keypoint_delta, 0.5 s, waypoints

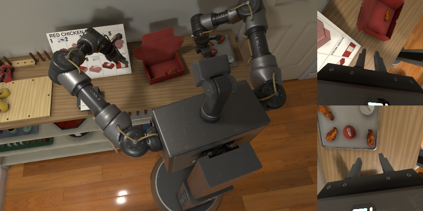R 240 1108 870, 25 96 10, 37 0 -93, 50. L -212 1045 795, 44 89 15, 48 -9 -87, 24. Base. Camera 1226, -2 90 45, 100 3 0

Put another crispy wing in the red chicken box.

R548535512510496504512496505 L500500500 B500500500
